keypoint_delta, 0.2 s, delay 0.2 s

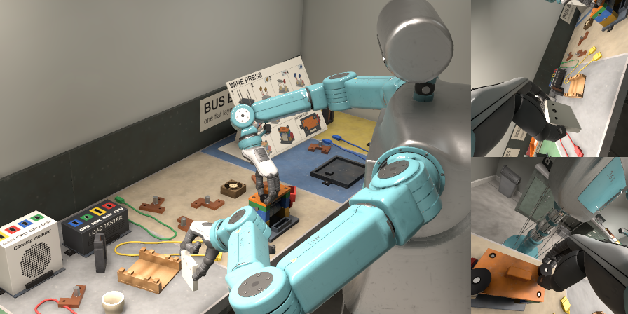R 93 875 1539, 0 100 0, 51 0 -86, 24, tips 15 27 125, 24 66 126, 6 67 126. L -88 811 1134, -44 90 5, 44 26 -86, 37, tips 16 -11 124, 15 -82 125, 6 -45 63. Base. Camera 1002, 1 44 90, 100 -1 0

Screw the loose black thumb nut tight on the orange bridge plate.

R501501500530501488472501512t502521494i499491497m500491496 L500500500493496513507504487t500482497i501518498m500500500
